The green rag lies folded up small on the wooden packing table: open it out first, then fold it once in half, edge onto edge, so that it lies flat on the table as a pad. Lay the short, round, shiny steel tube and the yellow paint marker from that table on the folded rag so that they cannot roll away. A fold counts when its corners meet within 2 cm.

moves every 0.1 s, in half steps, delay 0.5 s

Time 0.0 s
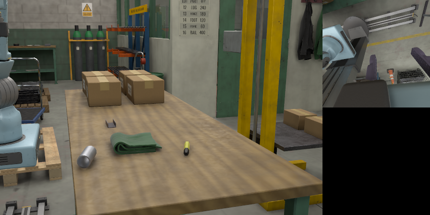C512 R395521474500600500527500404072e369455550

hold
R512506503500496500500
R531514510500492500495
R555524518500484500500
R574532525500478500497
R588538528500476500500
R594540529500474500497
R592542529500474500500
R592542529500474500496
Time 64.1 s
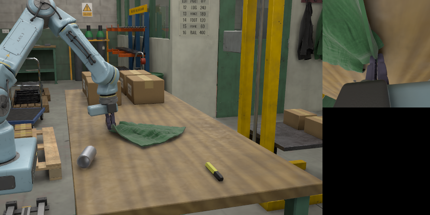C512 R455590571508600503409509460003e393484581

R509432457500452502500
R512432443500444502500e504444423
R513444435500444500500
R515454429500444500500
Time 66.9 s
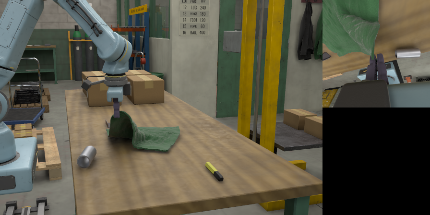C512 R468565512500600505509505400003e408463533

R475508566468500496500e462500555
R475510572468498496500e465508565
R477516574468500496500e468522583
R479524574470500496500
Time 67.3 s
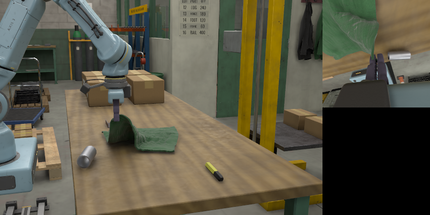C512 R468566510501600496513496401003e409464534

R481528570472500496500
R485536565476500498500
R489540565478500498500
R492536553482500497500
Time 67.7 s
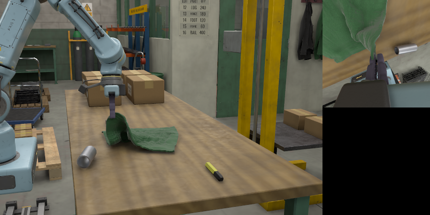C512 R462569527504596471513471405003e400466551

R493530541486500497500
R498518522
hold
hold
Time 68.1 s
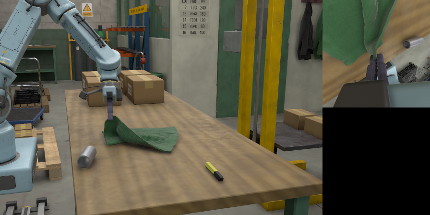C512 R459575540506589455512455412003e396473566

hold
hold
hold
R487506509498494500500
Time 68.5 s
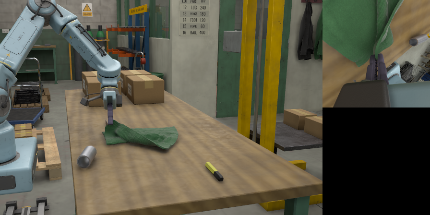C512 R458580547507585448511448416003e394482579

R475512520498488500500
R468518528500486500500
R470524528500488500500
R474528526500492500500
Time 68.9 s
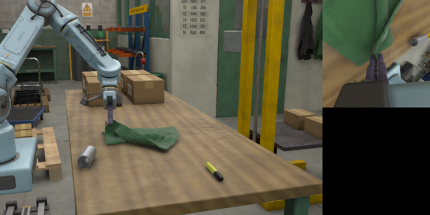C512 R458580547507585448511448415003e394482578

R479528522
R487518513500498502500
hold
R500500500
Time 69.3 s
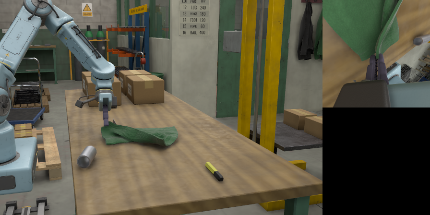C512 R451584552512585449519448417003e388482581

hold
hold
hold
R498498506500500500510
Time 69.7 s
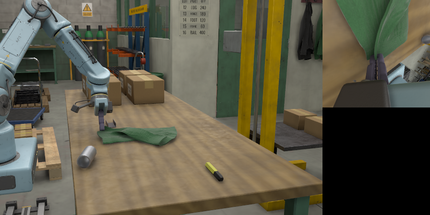C512 R449588555512585449521448417003e387484583

R497496514500500500513
R495496516
R495494518
R492484533500500500503
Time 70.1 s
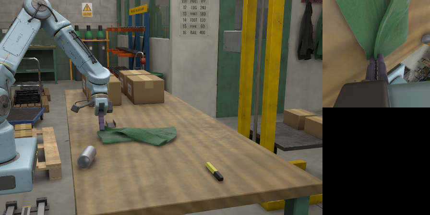C512 R449588555512585449521448417003e387484583

R491468545500500500510
R503444536502506500500e477480486
R525428516508514501504e500470468
R557442486516528503500
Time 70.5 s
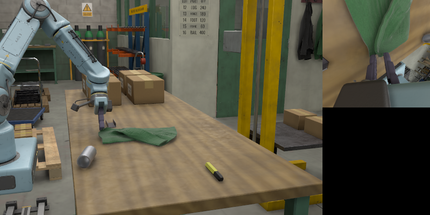C512 R448587558512585449521448417016e386484583

R583470458522540502505
R596490445524544500500
R598496445526544498504
R596500445526544496500
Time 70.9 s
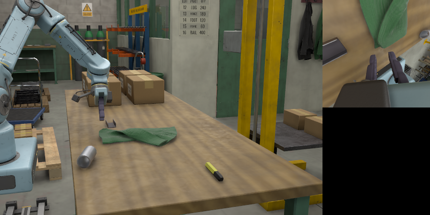C512 R448578565511586450518449416028e381482582

R598502443526544494504
R596504445525544492500
R594506447523544490504
R596514447523544488500e581534462
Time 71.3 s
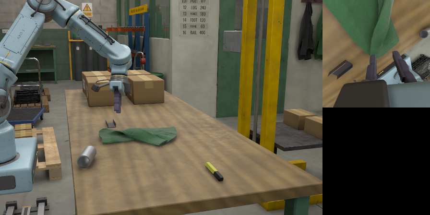C512 R465572557498593464493463407036e396478574

R591520449521542486500
R573520459515534489500
R550516472511524491500
R525508488506512494500
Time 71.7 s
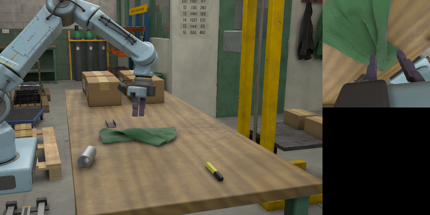C512 R486572545493598484461482410045e417482564

R508502495502502498503
hold
R500500500500500500500
hold
